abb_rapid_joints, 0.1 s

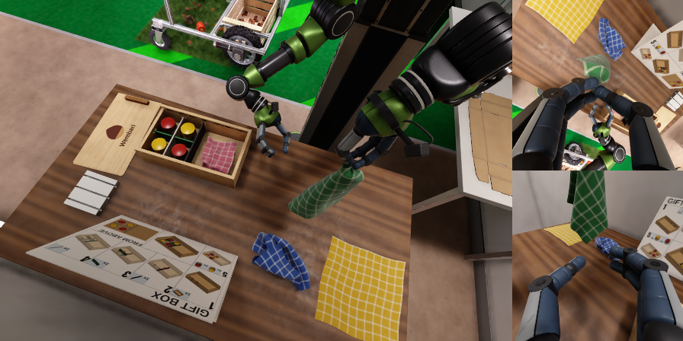R joints 43 -13 80 60 -109 -35, 398 -208 181, 78 59 -21, 63 -75 22, 34, tips 0 -26 146, 12 25 147, -12 25 147. L joints -33 13 119 10 -85 157, 505 -58 418, 20 0 -98, 55 -83 12, 0, tips 0 5 141, 12 -7 145, -12 -7 144. Torso joints 843. Base. Camera 776 -191 813, -41 -8 -91, -34 94 7
T_ROB_R: MoveAbsJ [42.6,-13.0,80.2,60.3,-109.5,-35.0], vmax, fine, tool0;
T_ROB_R: g_MoveTo 33.7;
T_ROB_R: Set_thumb [0.0,-25.9,145.5];
T_ROB_R: Set_index [11.5,24.9,146.6];
T_ROB_R: Set_middle [-11.5,25.0,146.8];
T_ROB_L: MoveAbsJ [-32.8,13.3,118.6,10.0,-85.2,156.8], vmax, fine, tool0;
T_ROB_L: g_MoveTo 0.0;
T_ROB_L: Set_thumb [0.0,4.5,141.2];
T_ROB_L: Set_index [11.5,-7.0,144.6];
T_ROB_L: Set_middle [-11.5,-6.6,144.4];
Set_torso [842.6];
Set_base [0.0,0.0,0.0];

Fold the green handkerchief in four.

T_ROB_R: g_MoveTo 33.5;
T_ROB_R: Set_thumb [0.0,-25.8,145.4];
T_ROB_R: Set_index [11.5,24.7,146.1];
T_ROB_R: Set_middle [-11.5,24.9,146.3];
T_ROB_L: Set_thumb [0.0,-7.1,135.2];
T_ROB_L: Set_index [11.5,3.6,140.0];
T_ROB_L: Set_middle [-11.5,4.4,139.2];
